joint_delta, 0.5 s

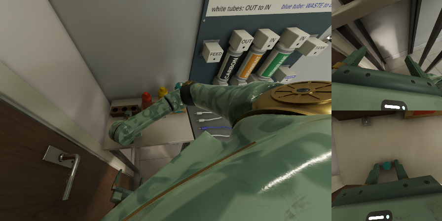R joints 57 20 -94 98 64 -106 -38, 423 -81 837, 36 -16 -92, -40 -92 1, 42. L joints -20 8 -26 83 127 -17 22, 285 34 726, 68 -62 -39, -73 -52 -46, 110. Torso joints 400. Base. Head -39 54. Camera 102 -46 1427, 46 -37 -81, -63 -78 0

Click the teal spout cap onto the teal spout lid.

R499502500503494504501469 B500500500
